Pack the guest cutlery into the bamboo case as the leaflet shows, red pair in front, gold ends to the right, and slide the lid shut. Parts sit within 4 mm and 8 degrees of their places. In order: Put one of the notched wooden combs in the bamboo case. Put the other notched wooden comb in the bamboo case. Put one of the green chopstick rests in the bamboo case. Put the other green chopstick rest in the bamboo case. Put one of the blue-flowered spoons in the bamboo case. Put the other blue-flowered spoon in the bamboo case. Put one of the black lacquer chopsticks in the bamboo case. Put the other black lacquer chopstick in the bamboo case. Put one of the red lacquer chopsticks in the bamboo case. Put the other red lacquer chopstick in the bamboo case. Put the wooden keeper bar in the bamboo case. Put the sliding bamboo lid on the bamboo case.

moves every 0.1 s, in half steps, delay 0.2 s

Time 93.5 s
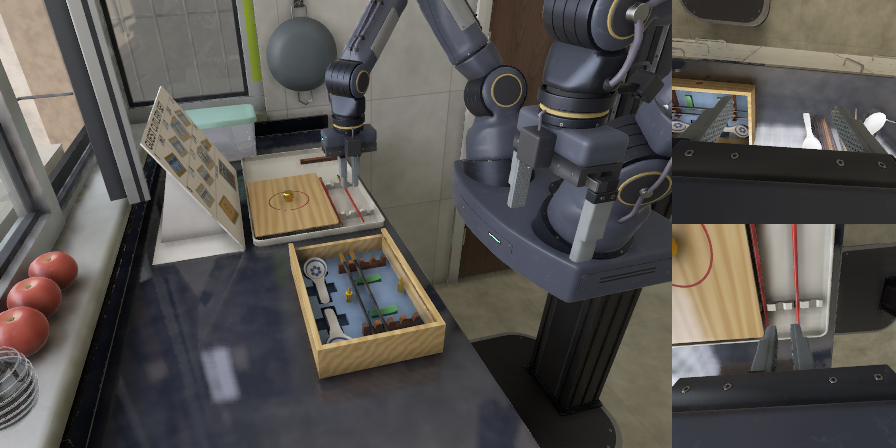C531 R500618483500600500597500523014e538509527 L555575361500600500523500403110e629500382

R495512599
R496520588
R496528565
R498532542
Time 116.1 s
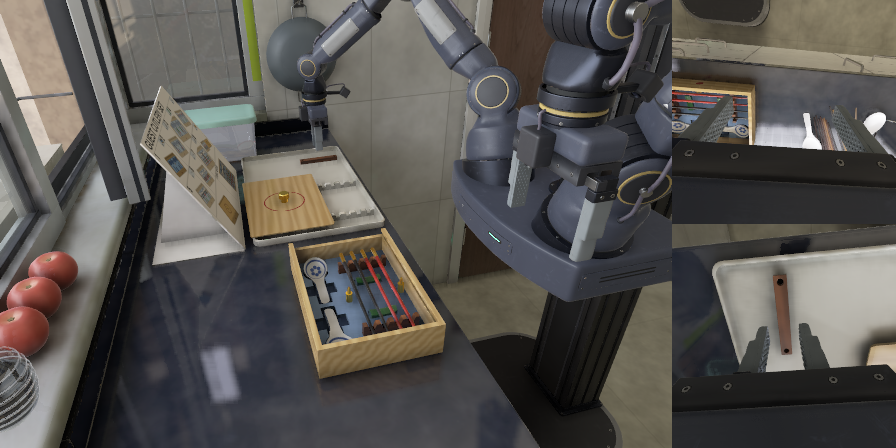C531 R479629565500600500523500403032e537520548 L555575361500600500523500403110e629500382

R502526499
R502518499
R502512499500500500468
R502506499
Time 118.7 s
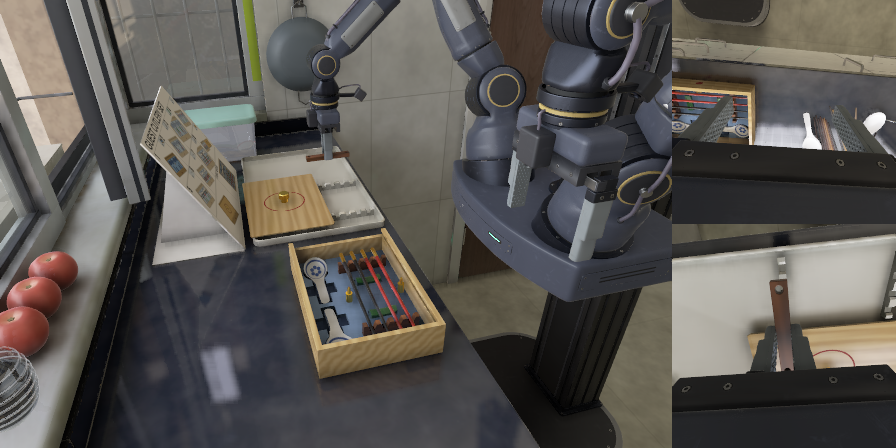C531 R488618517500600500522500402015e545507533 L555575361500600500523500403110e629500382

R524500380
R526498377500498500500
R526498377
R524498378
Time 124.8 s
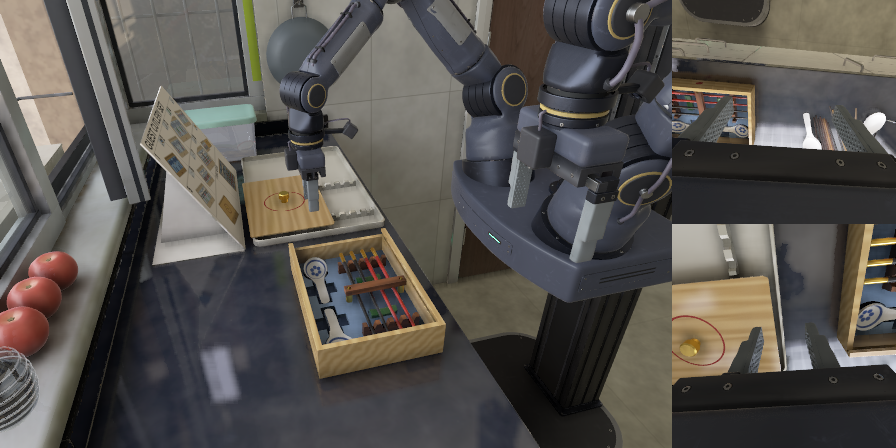C531 R478618463500600500523500403046e527515504 L555575361500600500523500403110e629500382

R449502596
R456506584
R466510567
R472514553
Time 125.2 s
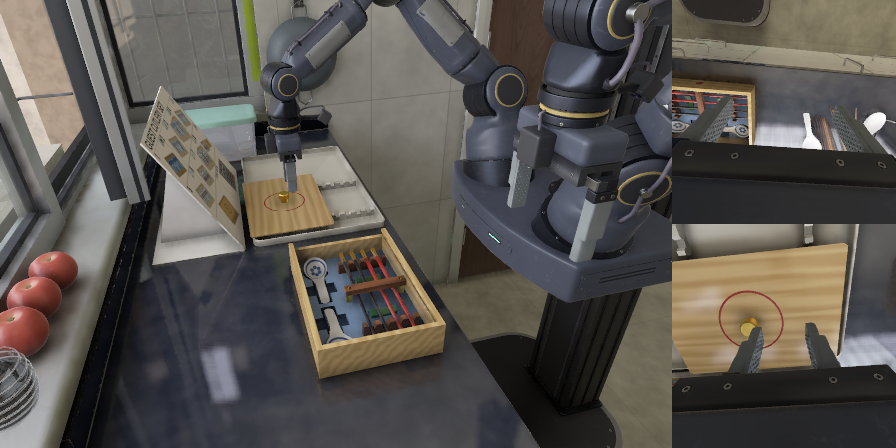C531 R466619485500600500523500403046e525517515 L555575361500600500523500403110e629500382

R483514531
R494512516
R499506504
R502502501
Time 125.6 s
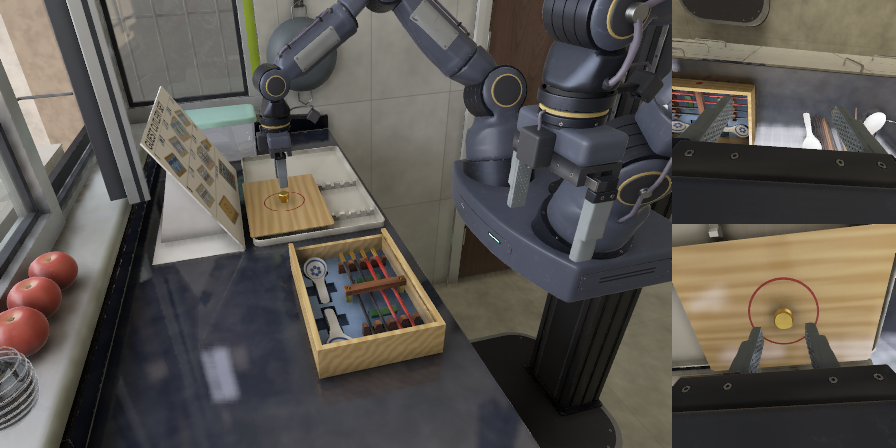C531 R460622495500600500523500403046e522521520 L555575361500600500523500403110e629500382

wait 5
R502500499
hold
hold
R502498499
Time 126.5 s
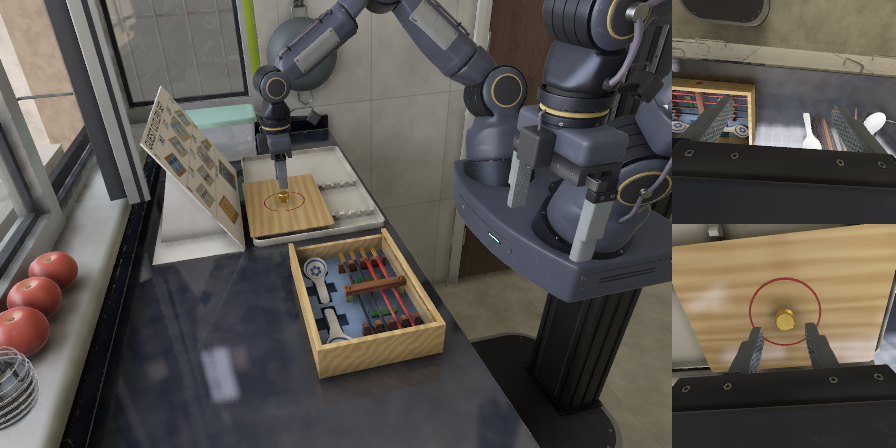C531 R460623495500600500523500403046e522521520 L555575361500600500523500403110e629500382

hold
R502502499
R502510501
R504522501
R504534501
R502536501
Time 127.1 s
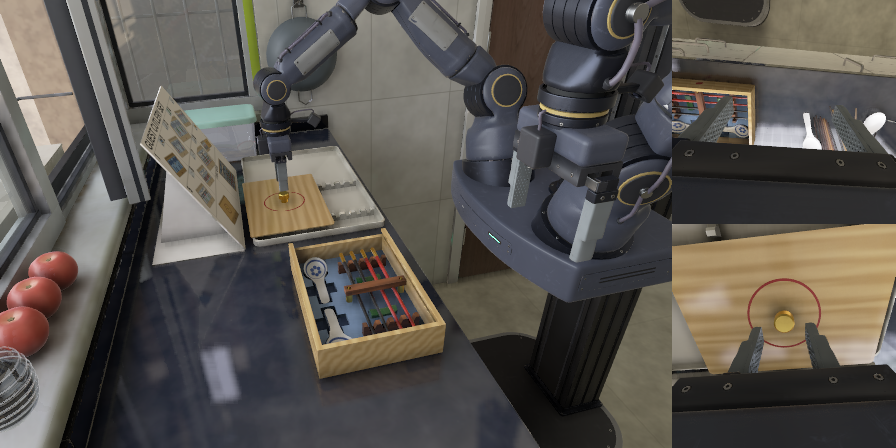C531 R461625495500600500523500403046e521522519 L555575361500600500523500403110e629500382

R501530502
R502520499
R502514499
R502508499500500500460
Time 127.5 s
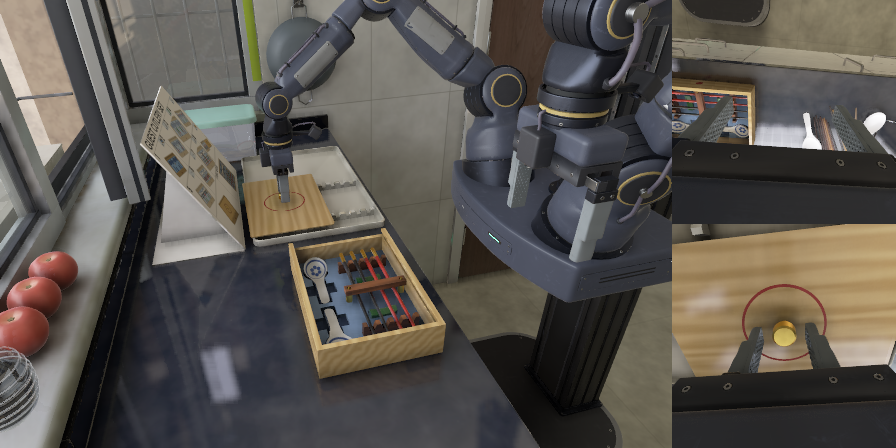C531 R461632495500600500523500403046e519525519 L555575361500600500523500403110e629500382

R502504501500500500460
R502500499500500500460
hold
R500498500500500500460
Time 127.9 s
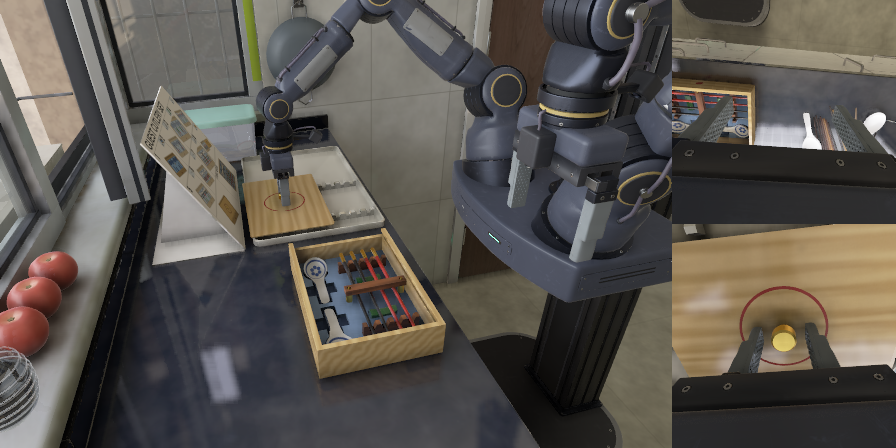C531 R461634495500600500523500403046e518526519 L555575361500600500523500403110e629500382

R501498502500500500470
hold
hold
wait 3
R502488499
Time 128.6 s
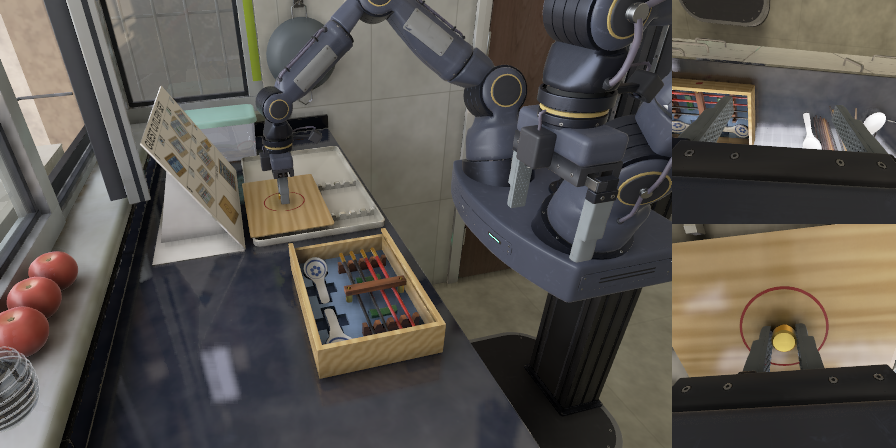C531 R461634495500600500523500403025e518526519 L555575361500600500523500403110e629500382

R504476499e509490510
R513464493
R525460483
R546468463
R564484452
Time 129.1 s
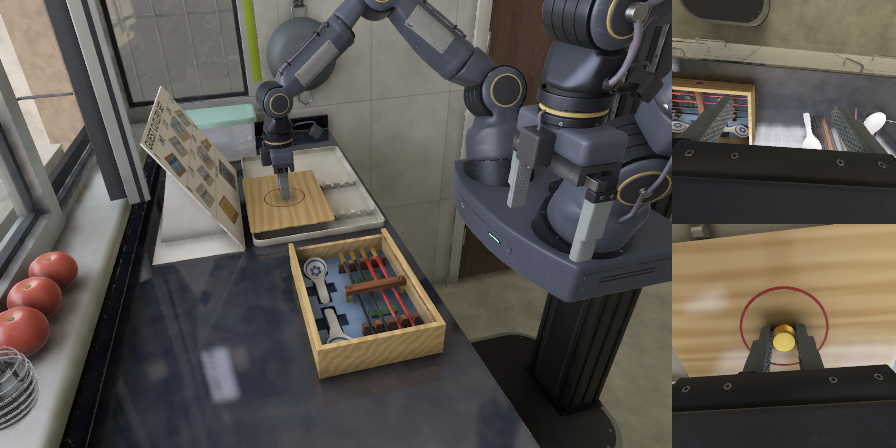C531 R462630494500600500523500403025e519524520 L555575361500600500523500403110e629500382

R571496446
R567498449500502500500
R557498458
R545498468
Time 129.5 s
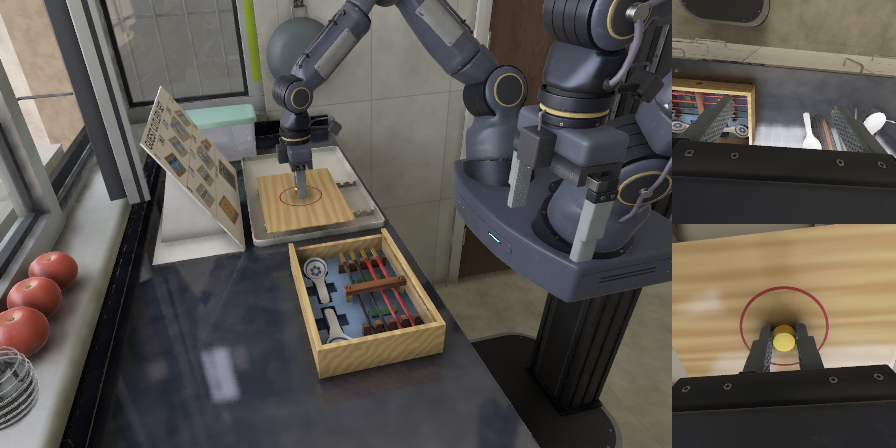C531 R474626485500600500523501403025e526517516 L555575361500600500523500403110e629500382

R530498480
R517498487
R509498496
hold
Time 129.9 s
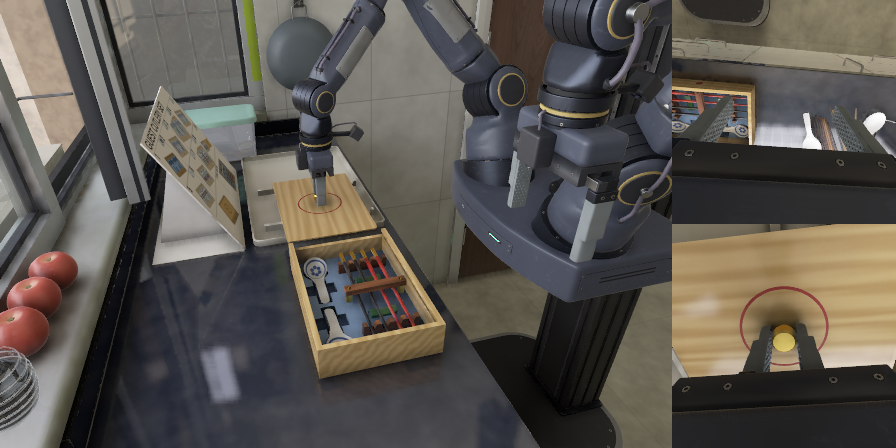C531 R484626477500600501522501402025e529513513 L555575361500600500523500403110e629500382

hold
hold
R504498493
R507498486
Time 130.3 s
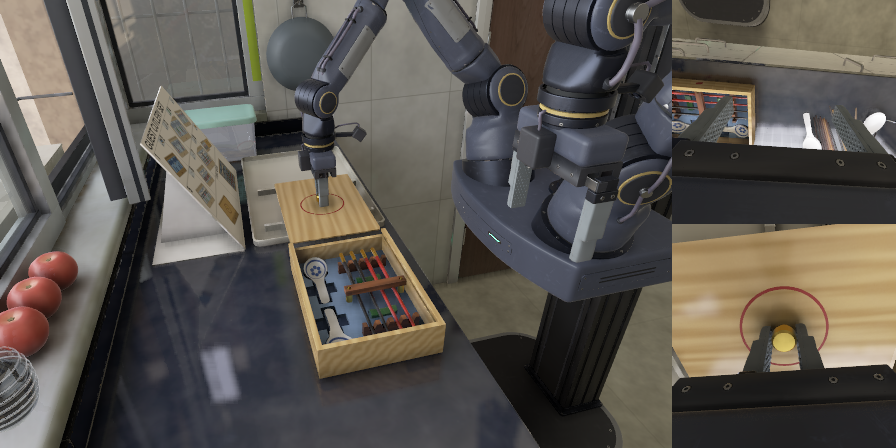C531 R485626476500600500522501402025e529513512 L555575361500600500523500403110e629500382

R506498482
R506496482
R506496484
R505498488500498500500
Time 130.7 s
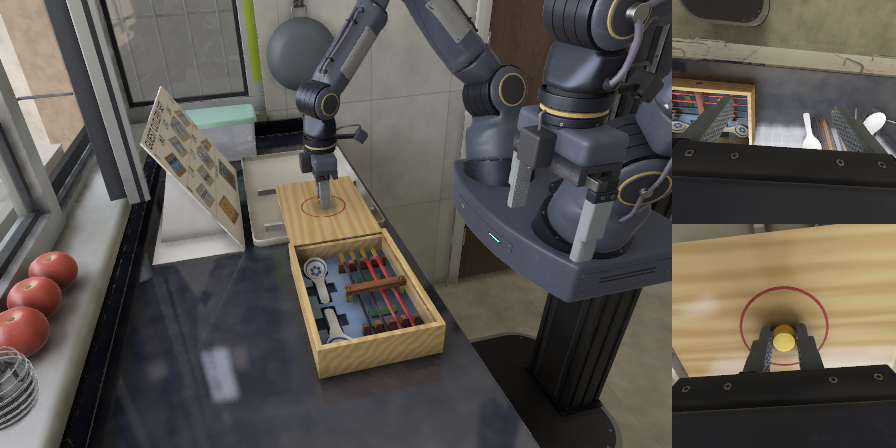C531 R486626473500600501522501402025e529513511 L555575361500600500523500403110e629500382

R504498493
hold
R502498501
hold
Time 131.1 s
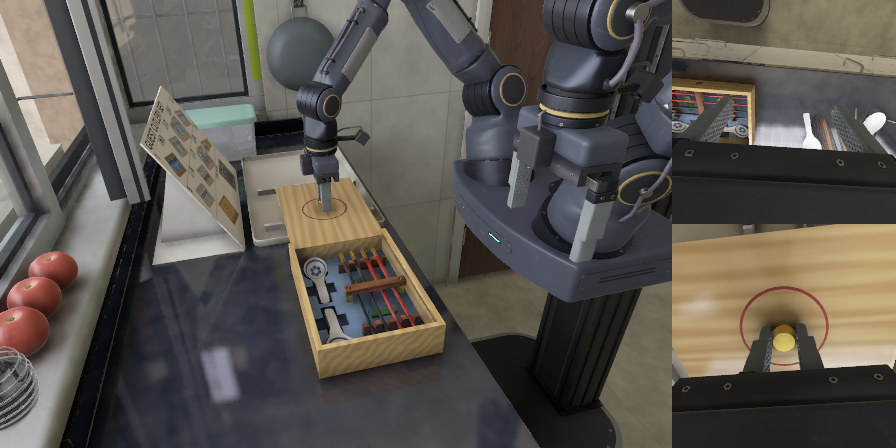C531 R486626471500600501523501403025e529513509 L555575361500600500523500403110e629500382

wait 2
R505498488
R509498471
R514498445
R519498423
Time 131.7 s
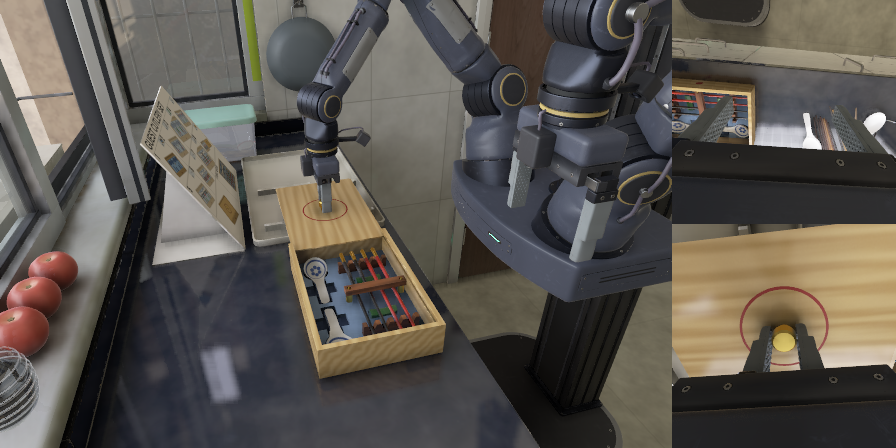C531 R487626469500600501522501403025e529514508 L555575361500600500523500403110e629500382

R523498405
R527498396
R526498394
R526498394
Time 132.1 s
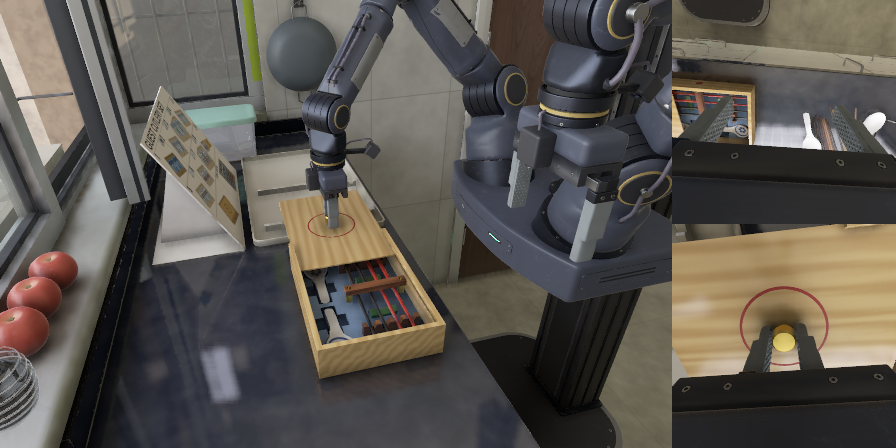C531 R491626451500600501523501403025e528515498 L555575361500600500523500403110e629500382

R527498396
R527498396
R523498405
R520498418
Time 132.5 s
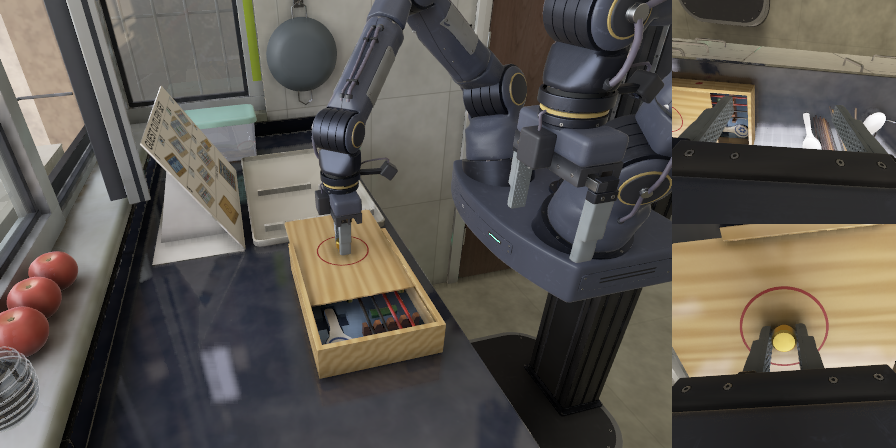C531 R497626427500600501523501403025e528520482 L555575361500600500523500403110e629500382

R515498438e502526460
R511498456
R506498469
R505498480
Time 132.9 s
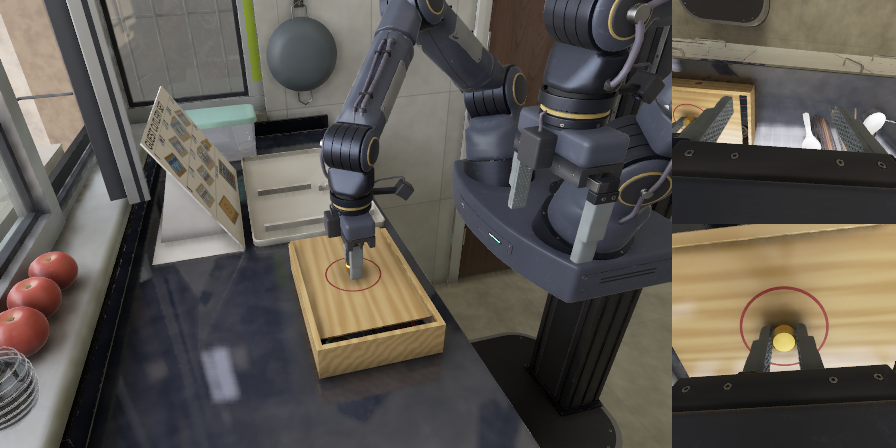C531 R500626410500600501522501403025e530525470 L555575361500600500523500403110e629500382

R505498486
R503498489
R502498493
hold
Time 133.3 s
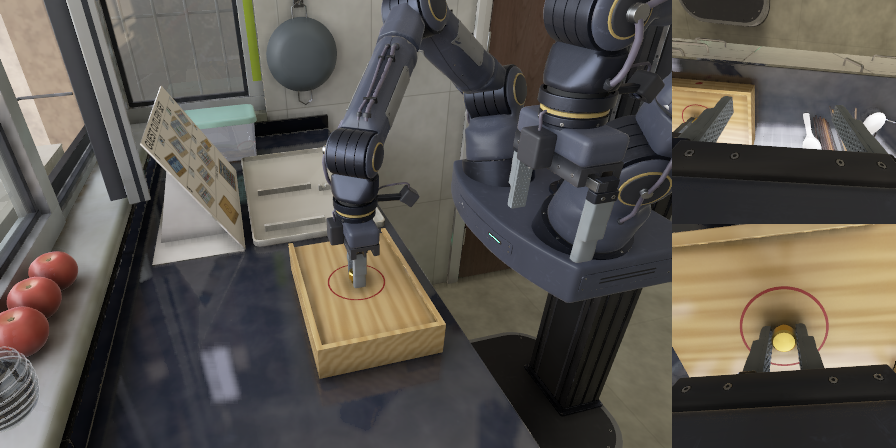C531 R502626405500600501522501403025e531528466 L555575361500600500523500403110e629500382

hold
R501498502
hold
R501498502500500500500
hold
R502498501500500500511
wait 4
